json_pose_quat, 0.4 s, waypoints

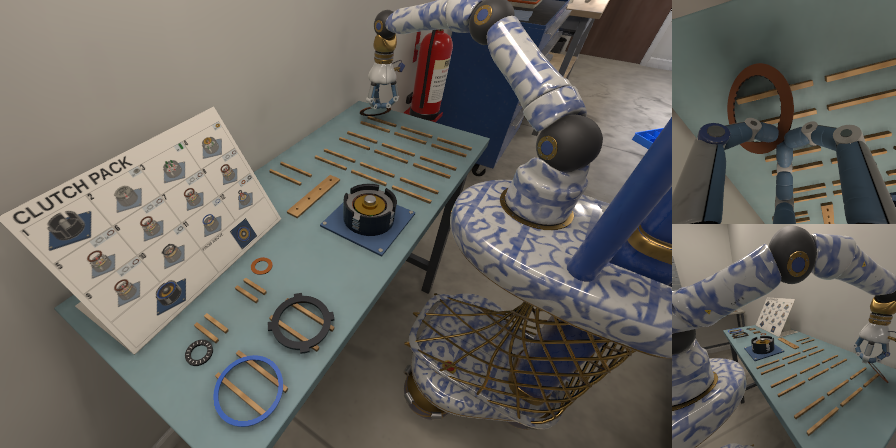R 616 -224 68, -3 5 -100, -73 68 6, 6, tips 0 -16 134, 8 5 130, -7 5 129. Base. Camera 82 780 604, 42 -59 -69, -81 -58 0
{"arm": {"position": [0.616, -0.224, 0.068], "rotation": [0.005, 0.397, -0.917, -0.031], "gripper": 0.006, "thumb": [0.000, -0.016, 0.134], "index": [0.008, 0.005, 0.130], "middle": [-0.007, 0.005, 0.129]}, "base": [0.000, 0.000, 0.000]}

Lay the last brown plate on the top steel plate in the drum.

{"arm": {"position": [0.601, -0.209, 0.068], "rotation": [-0.002, 0.323, -0.946, -0.004], "gripper": 0.000, "thumb": [0.000, -0.005, 0.126], "index": [0.000, -0.001, 0.124], "middle": [0.000, 0.000, 0.124]}}
